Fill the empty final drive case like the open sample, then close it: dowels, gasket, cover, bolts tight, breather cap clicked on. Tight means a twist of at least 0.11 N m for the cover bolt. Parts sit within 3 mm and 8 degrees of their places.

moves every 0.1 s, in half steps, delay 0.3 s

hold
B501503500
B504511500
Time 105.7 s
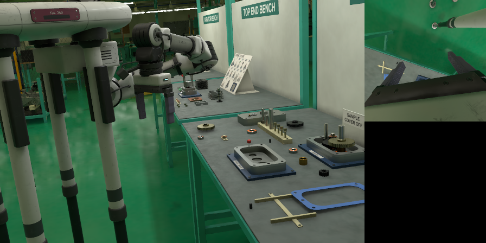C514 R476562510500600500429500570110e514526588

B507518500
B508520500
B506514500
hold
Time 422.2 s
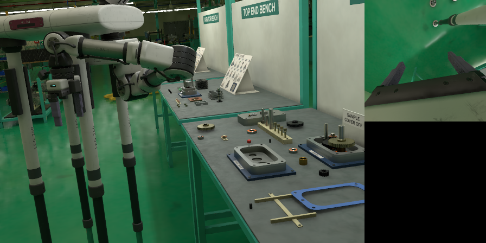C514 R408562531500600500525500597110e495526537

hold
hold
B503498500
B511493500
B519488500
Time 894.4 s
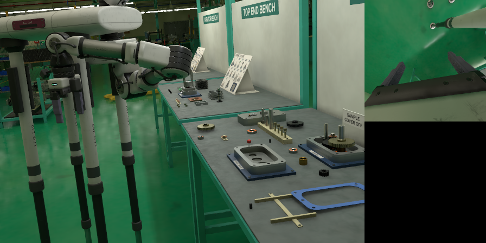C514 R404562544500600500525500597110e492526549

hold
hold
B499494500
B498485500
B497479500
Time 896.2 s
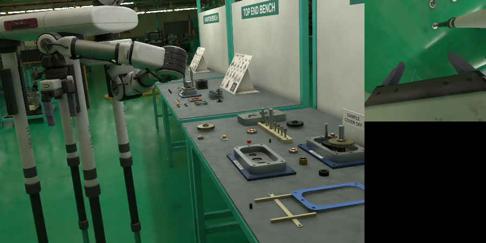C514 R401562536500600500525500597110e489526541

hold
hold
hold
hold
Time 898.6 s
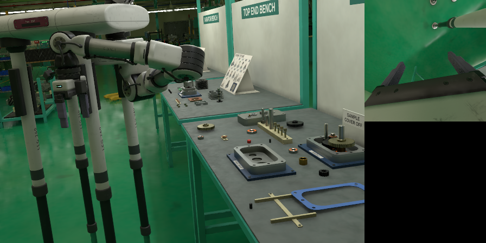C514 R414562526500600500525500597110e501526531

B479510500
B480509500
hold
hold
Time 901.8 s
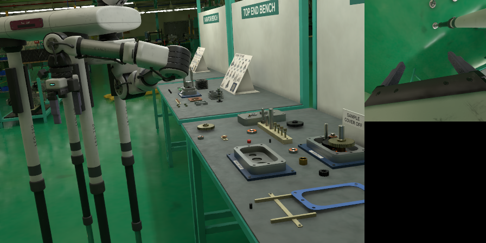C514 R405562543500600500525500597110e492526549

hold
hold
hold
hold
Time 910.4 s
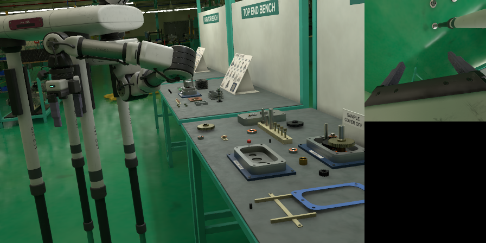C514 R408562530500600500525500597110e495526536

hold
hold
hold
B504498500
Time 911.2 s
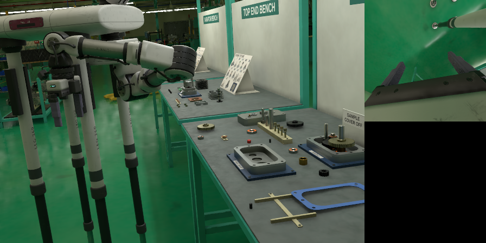C514 R409562529501600500525500597110e497526534

hold
hold
hold
hold
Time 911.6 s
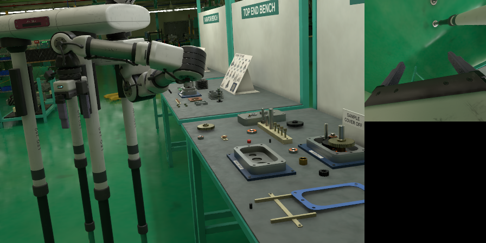C514 R414562526500600500525500597110e501526531

hold
hold
B498501500
B491505500
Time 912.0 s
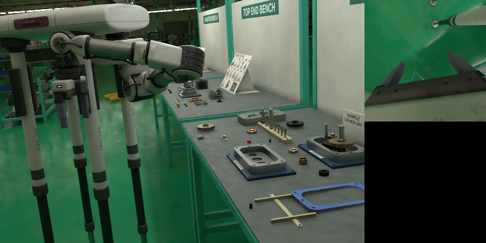C514 R414562526500600500525500597110e501526531

B482510500
B479511500
B487507500
hold
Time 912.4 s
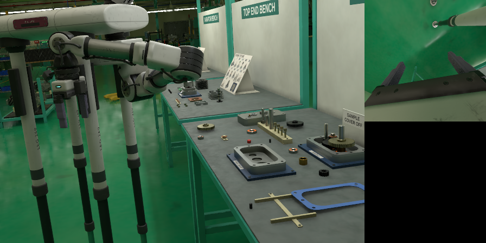C514 R412562527500600500525500597110e500526532

hold
hold
hold
hold
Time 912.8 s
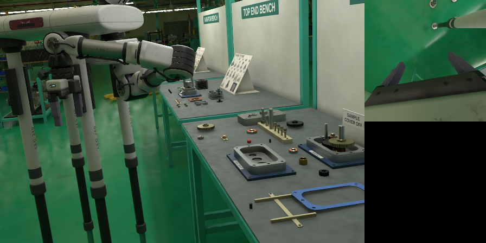C514 R408562531500600500525500597110e495526537

hold
hold
hold
B502499500
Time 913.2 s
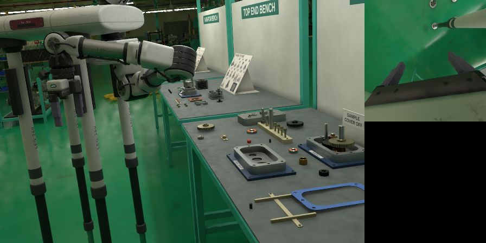C514 R408562531500600500525500597110e495526537

B511495500
B521491500
B523490500
B514494500
hold
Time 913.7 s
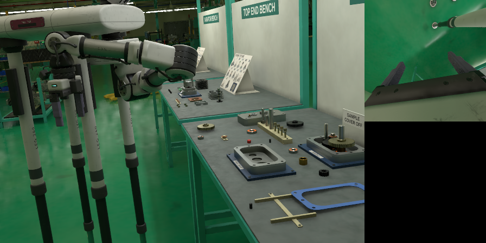C514 R411562529501600500525500597110e499526534

hold
hold
hold
hold
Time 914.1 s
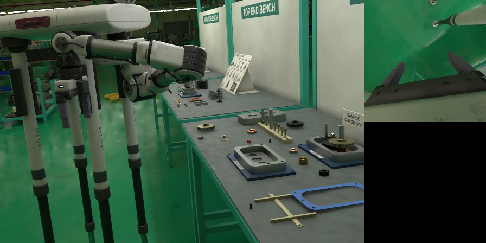C514 R414562526500600500525500597110e502526531

hold
B498501500
B489504500
B479507500
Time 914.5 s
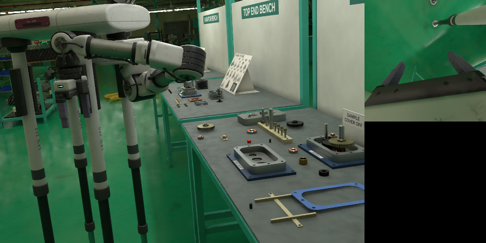C514 R414562526500600500525500597110e502526531

B475508500
B484505500
hold
hold
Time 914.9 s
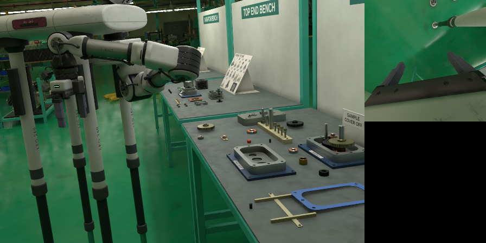C514 R408562530500600500525500597110e495526536

hold
hold
hold
hold
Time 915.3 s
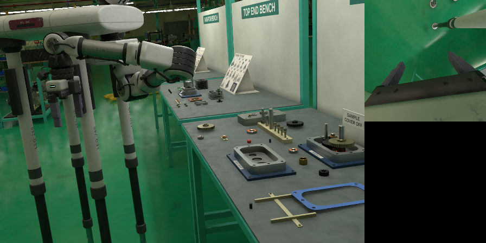C514 R407562531500600500525500597110e494526536

hold
hold
B498501500
B491505500
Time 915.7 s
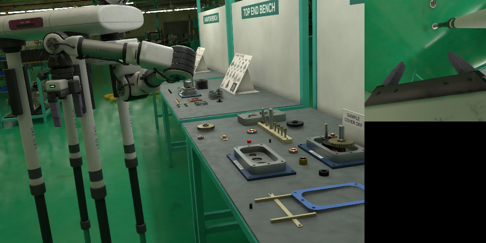C514 R407562531500600500525500597110e494526536

B483510500
B481511500
B488507500
hold
hold
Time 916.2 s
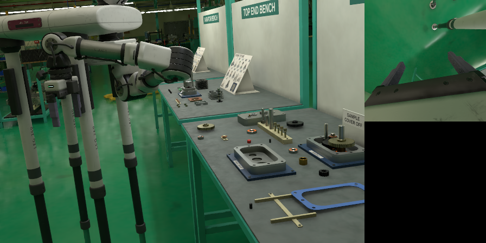C514 R405562533500600500525500597110e492526539

hold
hold
hold
hold
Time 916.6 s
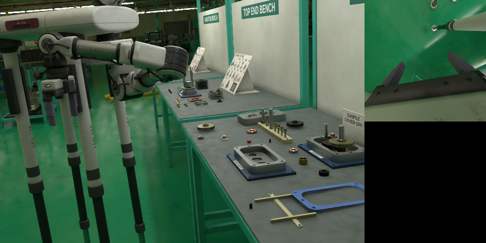C514 R402562536500600500525500597110e489526542

B500502500
B501508500
B503516500
B504520500
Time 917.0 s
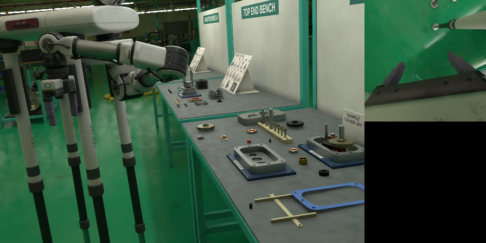C514 R402562536500600500525500597110e489526542

B503517500
hold
hold
hold
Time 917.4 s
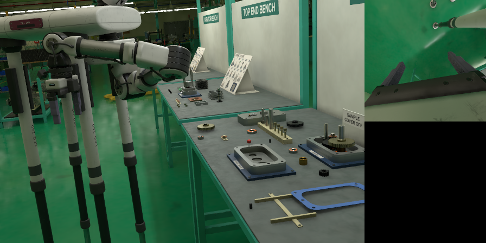C514 R405562543500600500525500597110e492526548

hold
hold
hold
hold
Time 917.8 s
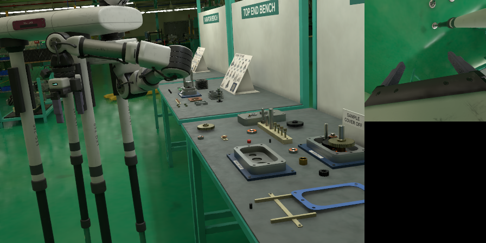C514 R405562543500600500525500597110e492526548

B499497500
B498490500
B496483500
B496480500
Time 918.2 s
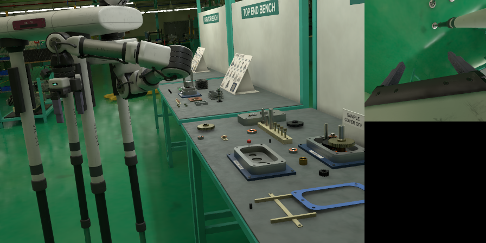C514 R405562543500600500525500597110e492526548

B497485500
hold
hold
hold
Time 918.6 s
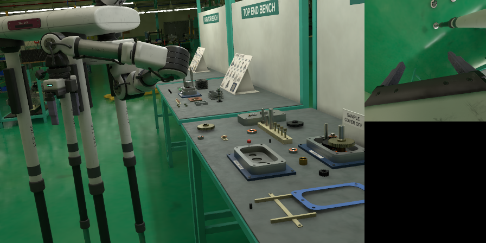C514 R402562537500600500525500597110e489526543

hold
hold
hold
hold
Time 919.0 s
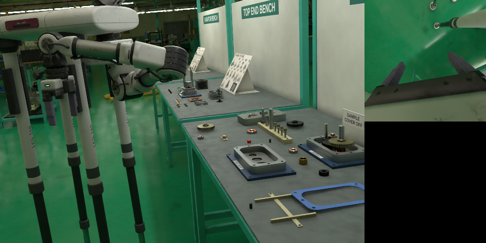C514 R402562536500600500525500597110e489526542

B506498500
B517495500
B524493500
B520495500
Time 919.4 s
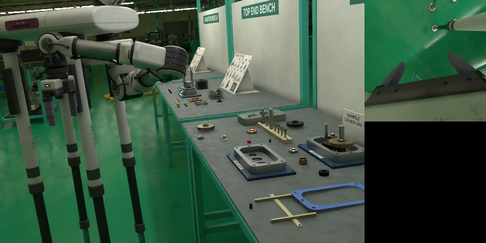C514 R402562536500600500525500597110e489526542

hold
hold
hold
hold
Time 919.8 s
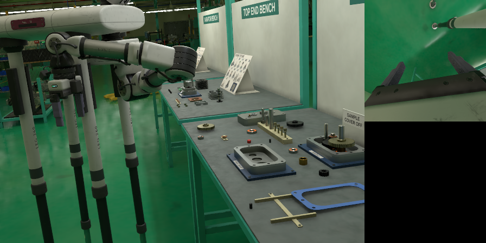C514 R409562532500600500525500597110e496526537

hold
hold
hold
hold
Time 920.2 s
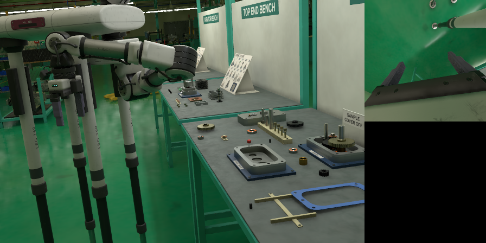C514 R409562532500600500525500597110e496526538

hold
B505497500
B514491500
B520487500
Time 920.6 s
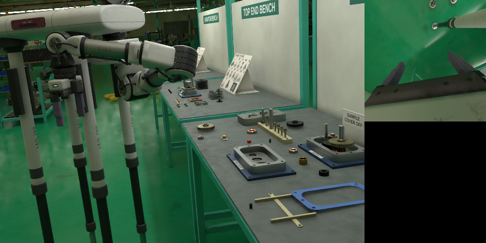C514 R409562532500600500525500597110e496526538

B516489500
hold
hold
hold
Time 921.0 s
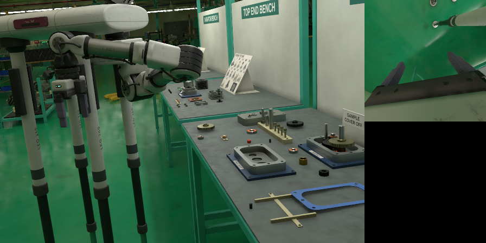C514 R414562527500600500525500597110e500526533

hold
hold
hold
hold
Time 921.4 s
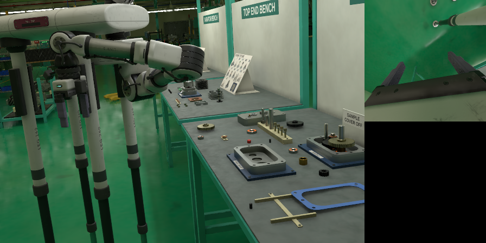C514 R414562526500600500525500597110e501526532

hold
hold
B494503500
B484508500
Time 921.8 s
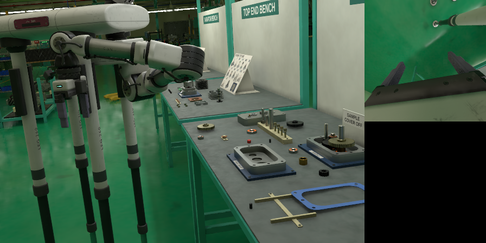C514 R414562526500600500525500597110e501526532

B479511500
B484508500
hold
hold
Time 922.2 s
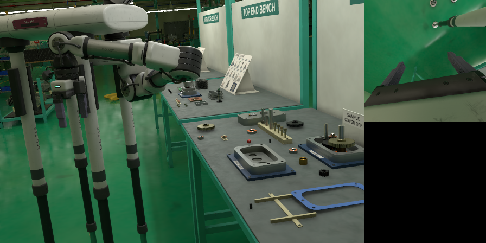C514 R409562530500600500525500597110e497526536

hold
hold
hold
hold
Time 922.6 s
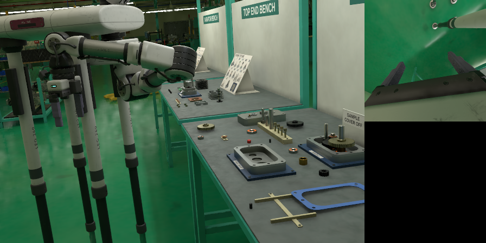C514 R408562531500600500525500597110e495526537

B501499500
B507496500
B517491500
B522488500
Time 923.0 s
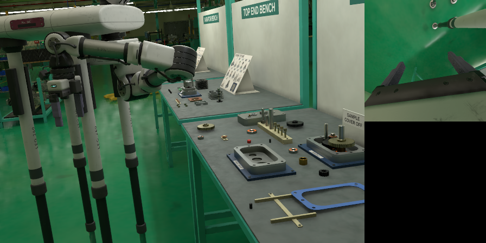C514 R408562531500600500525500597110e495526537

B517490500
hold
hold
hold
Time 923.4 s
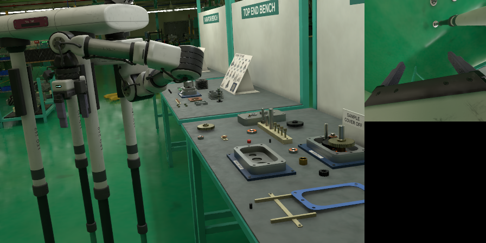C514 R414562526500600500525500597110e500526532

hold
hold
hold
hold
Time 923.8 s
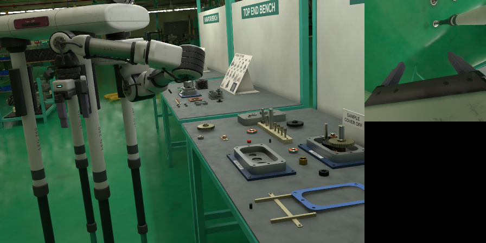C514 R414562525500600500525500597110e501526531

hold
B499501500
B493504500
B483510500
B478513500
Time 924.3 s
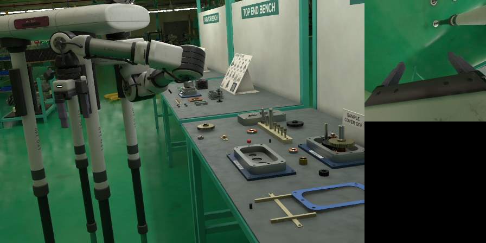C514 R414562525500600500525500597110e501526531

B483510500
hold
hold
hold
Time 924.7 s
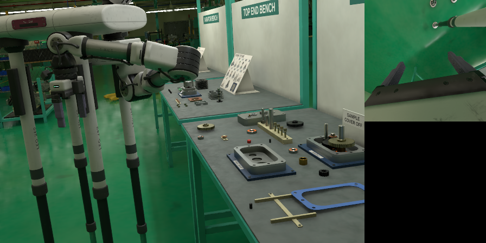C514 R409562530500600500525500597110e497526536

hold
hold
hold
hold
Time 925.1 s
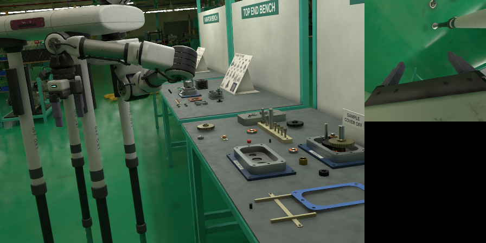C514 R408562531500600500525500597110e495526537

hold
hold
B492503500
B481507500
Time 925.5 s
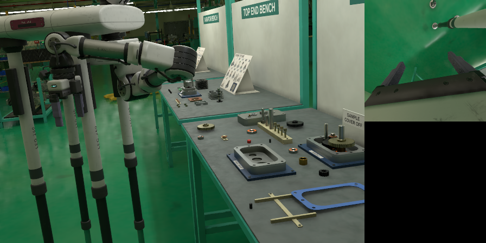C514 R408562531500600500525500597110e495526537

B475509500
B481506500
hold
hold
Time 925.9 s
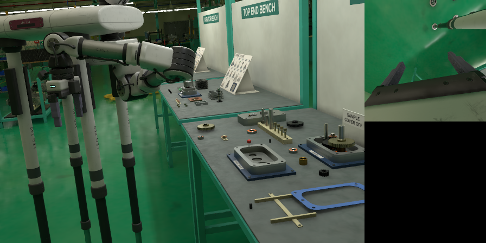C514 R406562533500600500525500597110e492526539

hold
hold
hold
hold
